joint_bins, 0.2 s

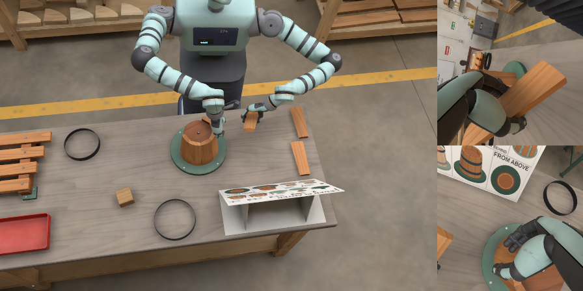R joints 115 37 -92 82 134 -85 110, 509 23 1029, -47 30 -83, 82 -21 -54, 29, tips 13 18 105, 17 60 106, 4 60 106. L joints 48 70 -39 123 112 -62 -41, 436 152 937, 38 -13 -92, 23 97 -4, 28, tips 13 -21 103, 18 -62 105, 3 -59 104. Torso joints 225. Base. Camera 1271 -78 2381, -45 5 -89, 3 100 4

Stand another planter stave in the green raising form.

116 112 139 89 154 113 98 92 128 128 128 128 128 128 128 128 128 139 107 123 125 109 129 125 40 128 128 128 128 128 128 128 128 128 128 128 128 128
